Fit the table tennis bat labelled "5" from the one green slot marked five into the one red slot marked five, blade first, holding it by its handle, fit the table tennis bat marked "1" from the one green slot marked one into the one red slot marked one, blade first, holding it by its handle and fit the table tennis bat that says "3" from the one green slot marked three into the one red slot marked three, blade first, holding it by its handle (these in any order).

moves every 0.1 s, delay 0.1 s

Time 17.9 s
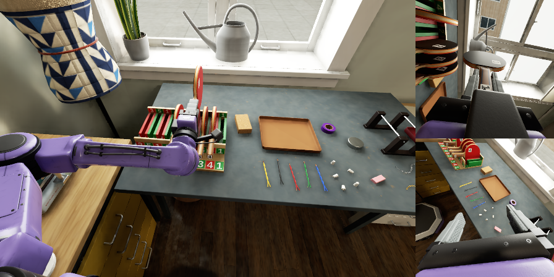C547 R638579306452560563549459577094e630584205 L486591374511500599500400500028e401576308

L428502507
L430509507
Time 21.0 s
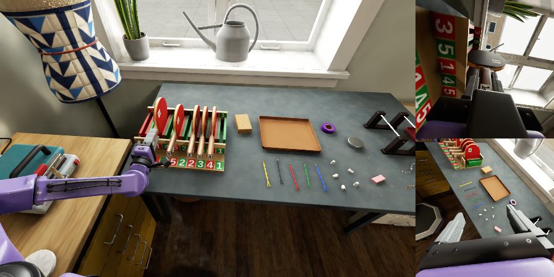C547 R638579306452560563549459577094e630584205 L447628379510499600501400499028e380584287

L500520499
L500516500499500499500
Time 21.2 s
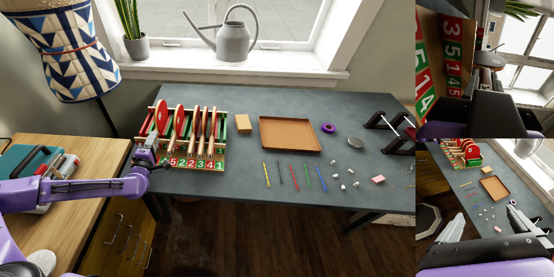C547 R638579306452560563549459577094e630584205 L447632378510499599501400499028e381585288

L500512500
L500508500
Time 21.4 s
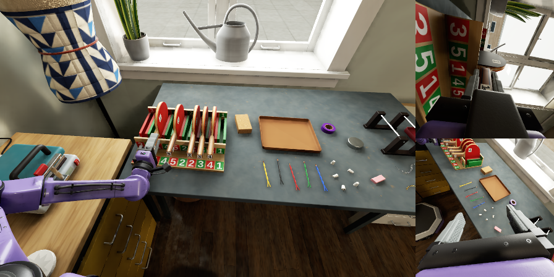C547 R638579306452560563549459577094e630584205 L447634378510499599500400499028e382586289

hold
hold
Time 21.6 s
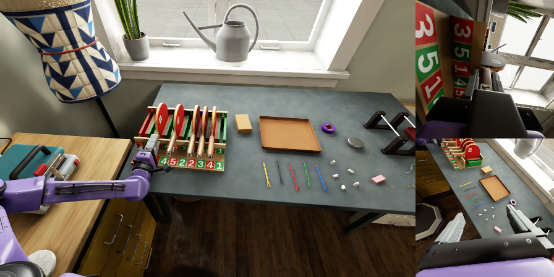C547 R638579306452560563549459577094e630584205 L447635378510500599500400500028e382586289

hold
L501501500
hold
L500500500
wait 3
L500500500501500500500
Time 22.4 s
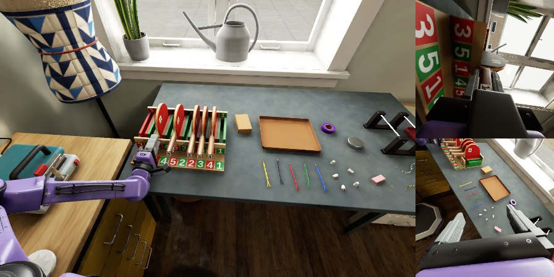C547 R638579306452560563549459577094e630584205 L447635378510500599500400500028e382586290

hold
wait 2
L500500500500500500517
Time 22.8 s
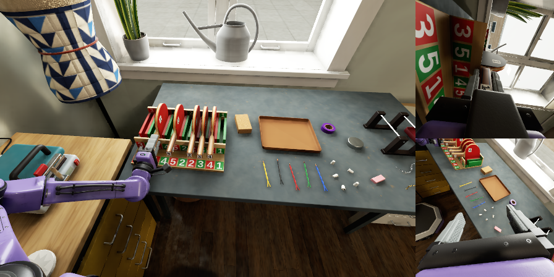C547 R638579306452560563549459577094e630584205 L447635378510499599500400499028e382587290

hold
hold
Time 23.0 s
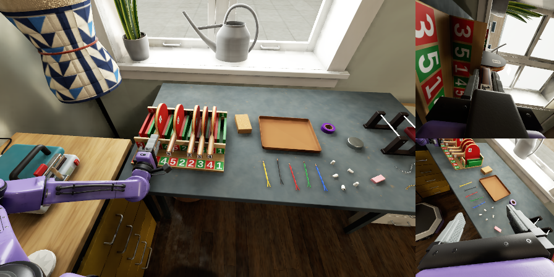C547 R638579306452560563549459577094e630584205 L447635378510499599500400499042e382587290

hold
L499500490
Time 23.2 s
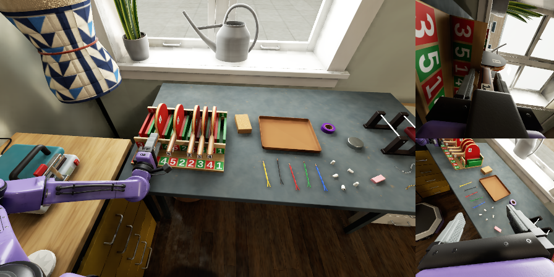C547 R638579306452560563549459577094e630584205 L447635378510500599500400499045e382587290

L498501479
L497501462499500500500
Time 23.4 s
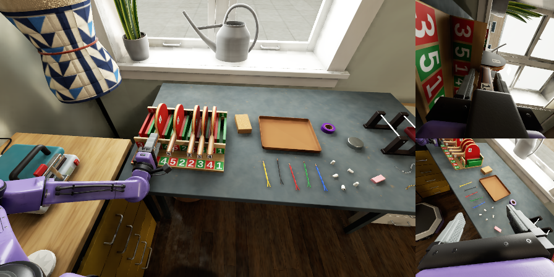C547 R638579306452560563549459577094e630584205 L447635377510499599500400499045e382586289

L496500450
L496500445
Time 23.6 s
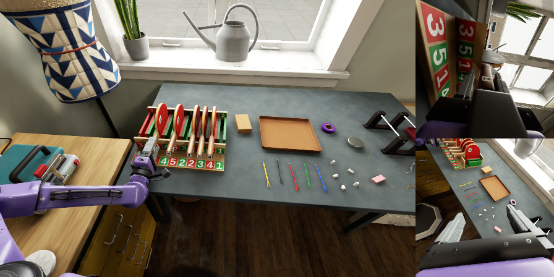C547 R638579306452560563549459577094e630584205 L446636371510500599500400500045e381586287

L498499448
L507500458
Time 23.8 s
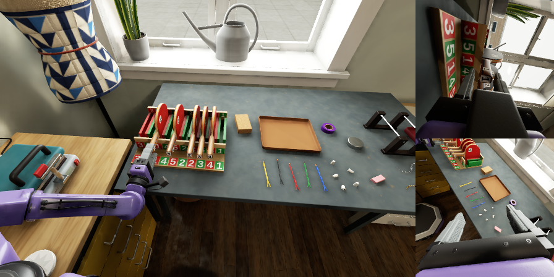C547 R638579306452560563549459577094e630584205 L446636363510501599500400501045e378585284

L518500470
L535500480
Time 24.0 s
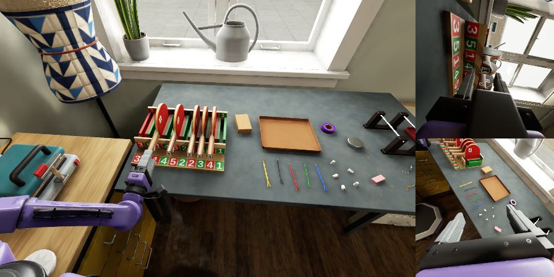C547 R638579306452560563549459577094e630584205 L447636356510501599500400501045e377585281

L549500487e526524530
L560500491
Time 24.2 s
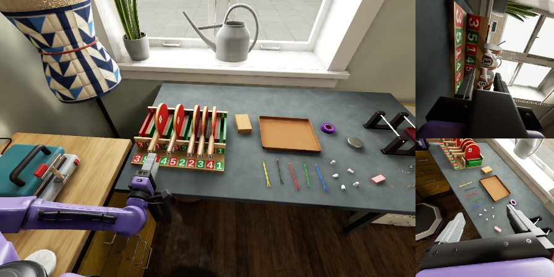C547 R638579306452560563549459577094e630584205 L452636353510500599500400500045e378587283

L565500492
L568500492
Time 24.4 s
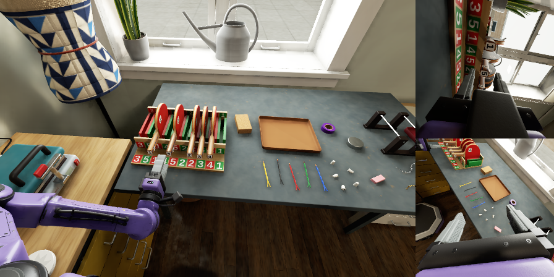C547 R638579306452560563549459577094e630584205 L461636352510500599500400500045e383591288

L568499492
L563500492
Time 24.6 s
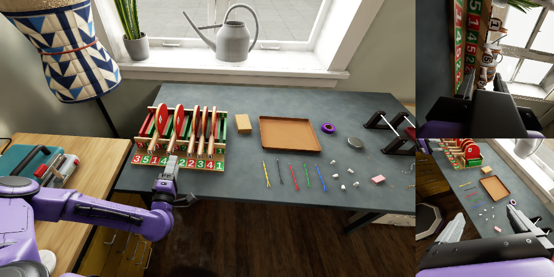C547 R638579306452560563549459577094e630584205 L472636350510500599500400500045e390596295

L556500494500500500500e547526521
L541500501
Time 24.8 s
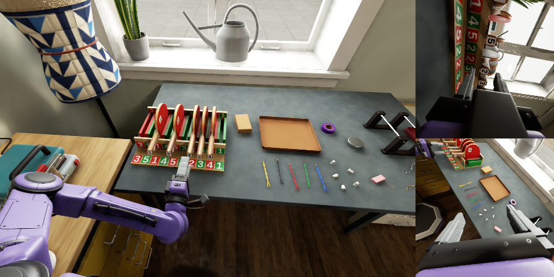C547 R638579306452560563549459577094e630584205 L482636349510500600500400500045e398600300

L527499507
L514499509
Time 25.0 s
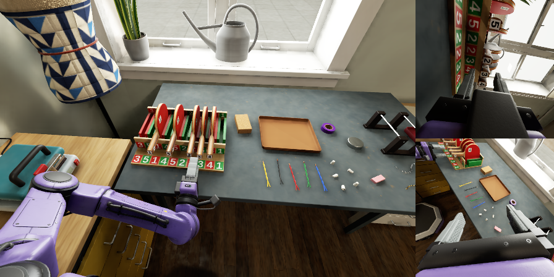C547 R638579306452560563549459577094e630584205 L488636349510500600500400500045e405604303

hold
L502500504
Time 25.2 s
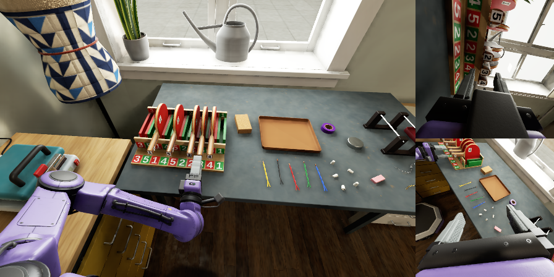C547 R638579306452560563549459577094e630584205 L491636351510500600500400500045e407605304

hold
hold
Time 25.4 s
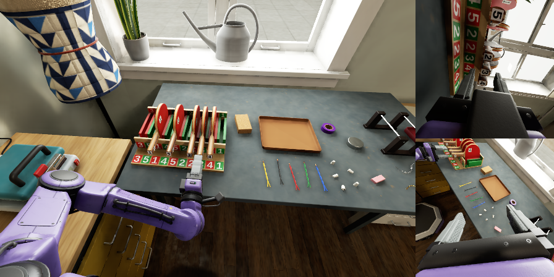C547 R638579306452560563549459577094e630584205 L491636352510500600500400500045e408604304

hold
L501500509
L503500519
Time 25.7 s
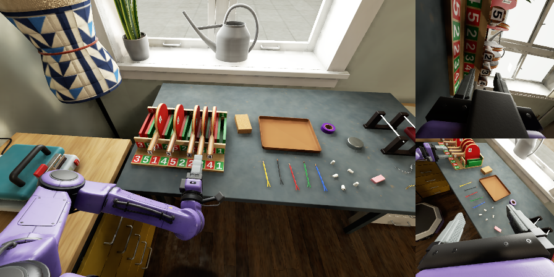C547 R638579306452560563549459577094e630584205 L491636352510500599500400500045e408604305

L504500529
L504500535
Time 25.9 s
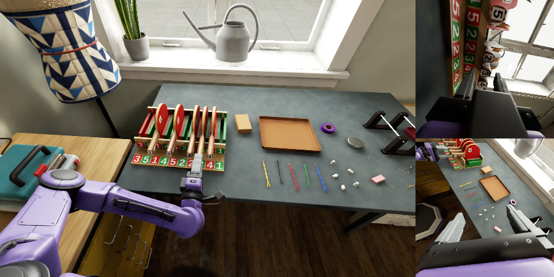C547 R638579306452560563549459577094e630584205 L491636354510500600500400500045e408604305

L504500537
L504500538e506495506
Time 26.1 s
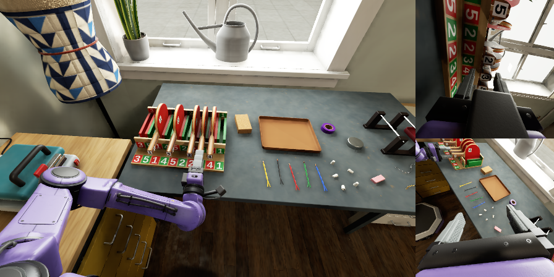C547 R638579306452560563549459577094e630584205 L492636359510500600500400500045e410603306

L504499536e506497505
L503500532
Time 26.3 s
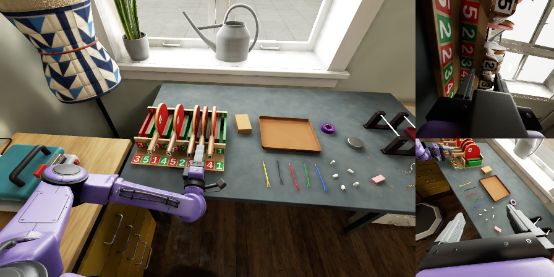C547 R638579306452560563549459577094e630584205 L493636365510500600500400500045e411602307

L502500522
L501500513
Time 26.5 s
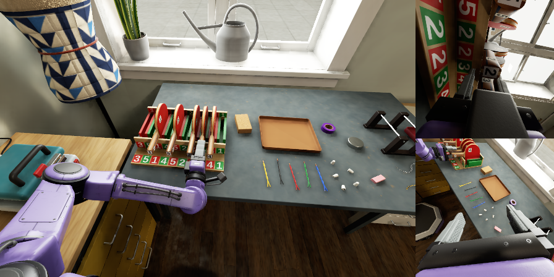C547 R638579306452560563549459577094e630584205 L493635370510500600500400500045e412601308

hold
hold
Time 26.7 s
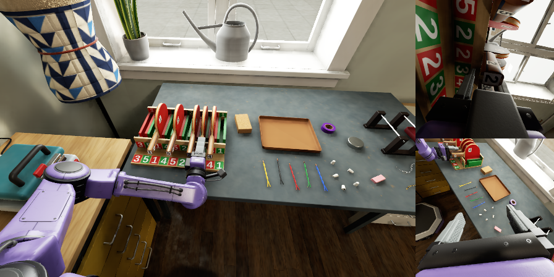C547 R638579306452560563549459577094e630584205 L494635373510500600500400500045e412601308

hold
L500500500500500500460
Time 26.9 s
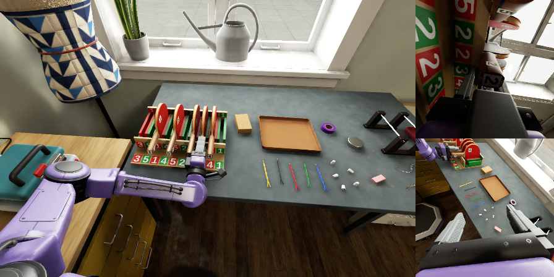C547 R638579306452560563549459577094e630584205 L494635374510500600500400500045e412601309

L500500500500500500460
L500500500500500500460
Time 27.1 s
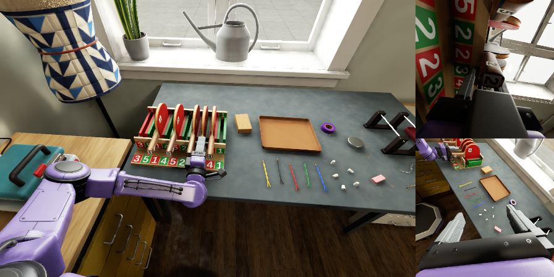C547 R638579306452560563549459577094e630584205 L494635374510500599500400500029e412601309

L499500500500500500490
L499501499500500500490
L499501499500500500490
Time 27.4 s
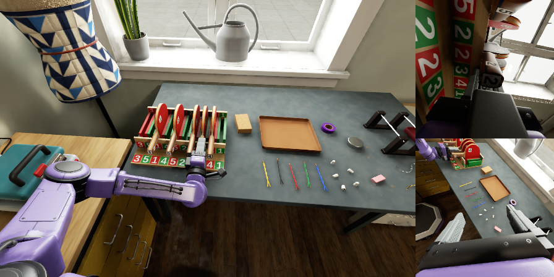C547 R638579306452560563549459577094e630584205 L494635374510500599500400500028e412601309

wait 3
L500501500
hold
hold
L500490500
L500478500
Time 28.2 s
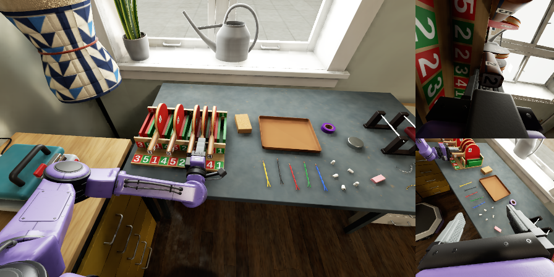C547 R638579306452560563549459577094e630584205 L494635374510500600500400500028e412601309

L500458500
L499444499
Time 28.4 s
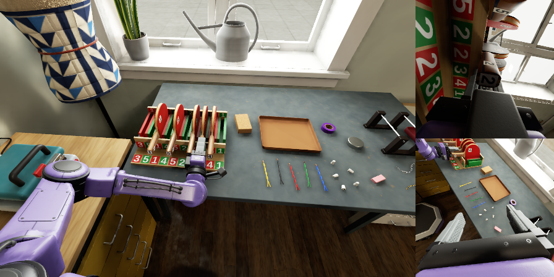C547 R638579306452560563549459577094e630584205 L494633373510501600500400501028e412599309

L499433499e487475502
L499428500e487475501
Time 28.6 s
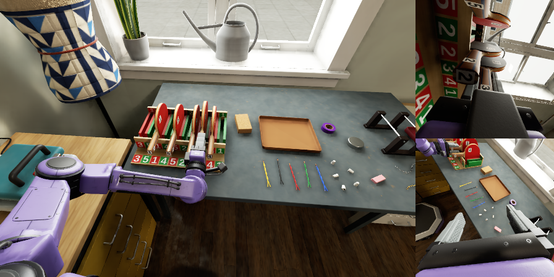C547 R638579306452560563549459577094e630584205 L494626373510501599500400501028e410596309

L500427500
L498429500
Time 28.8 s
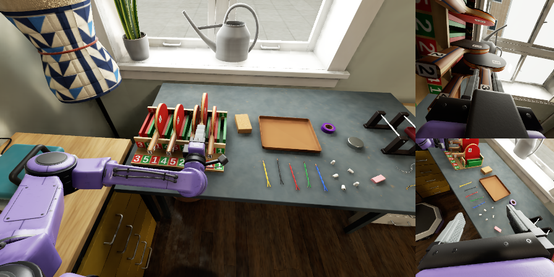C547 R638579306452560563549459577094e630584205 L493615373510501600500400501028e408592310

L491439500
L481451502
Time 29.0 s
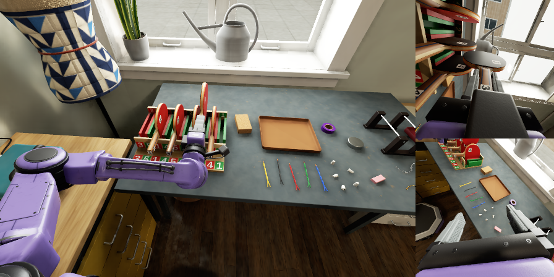C547 R638579306452560563549459577094e630584205 L493604373510501600500400501028e406588310

L466467504
L451480505e456490470
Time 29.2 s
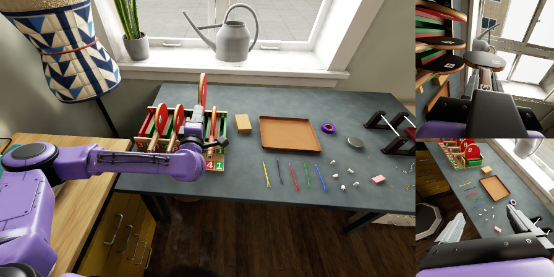C547 R638579306452560563549459577094e630584205 L491596374510501599500400501028e403584309

L439490506
L431496507
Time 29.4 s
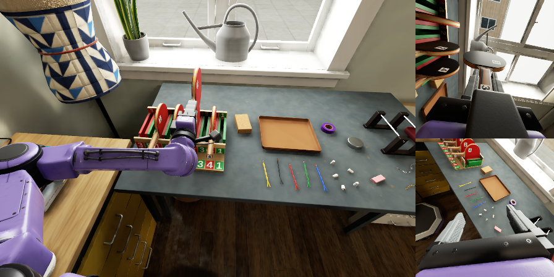C547 R638579306452560563549459577094e630584205 L485592374510501599500400501028e397582305

L428498507
L428499507
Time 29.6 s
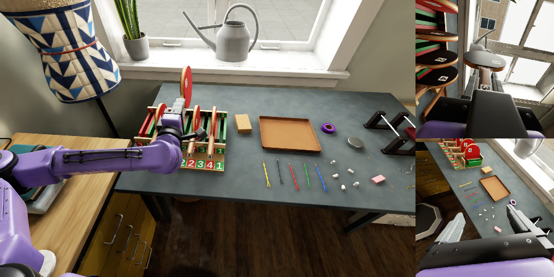C547 R638579306452560563549459577094e630584205 L475591375511501599500400501028e389580298

L428500507501499500500
L428501508
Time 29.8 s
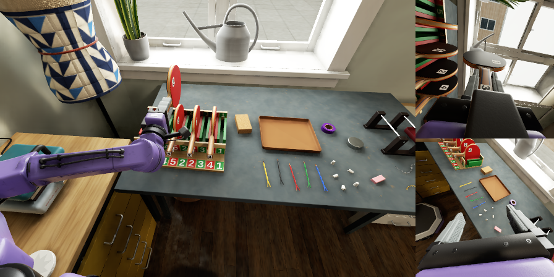C547 R638579306452560563549459577094e630584205 L464591377511501599500400501028e381579290

L430509507
L435519507
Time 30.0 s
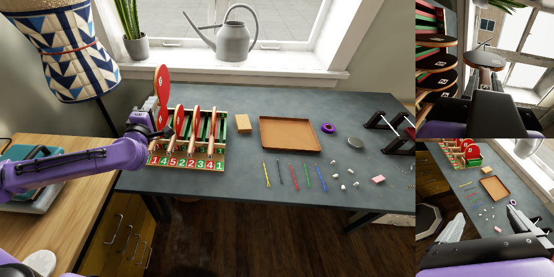C547 R638579306452560563549459577094e630584205 L453591378510500599500400500028e376577281

L443534505
L452547504
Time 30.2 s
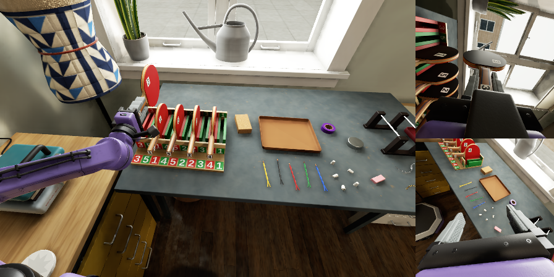C547 R638579306452560563549459577094e630584205 L442593379510500599500400500028e372576273

L464556503500499500500
L475559502
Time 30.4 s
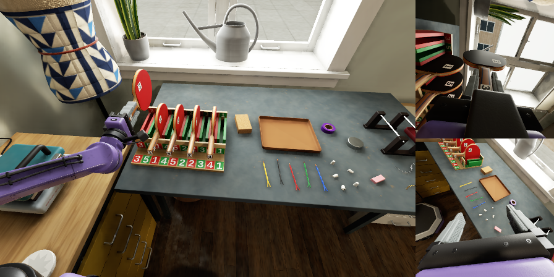C547 R638579306452560563549459577094e630584205 L434599380510500600500400500028e371575269

L486554501
L494547500
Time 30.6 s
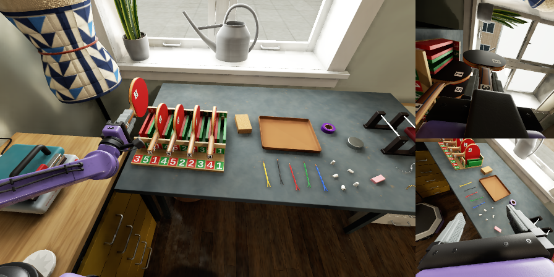C547 R638579306452560563549459577094e630584205 L429608380509500600500400500028e371576269

L498532500
L500518500
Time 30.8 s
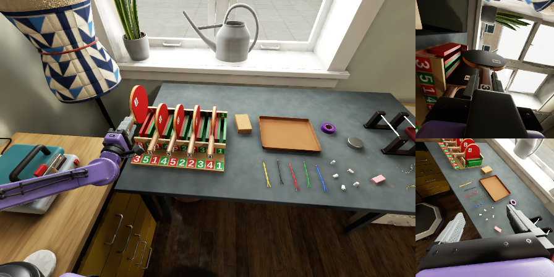C547 R638579306452560563549459577094e630584205 L427617380509500600500400500028e372578271

L500508499
hold
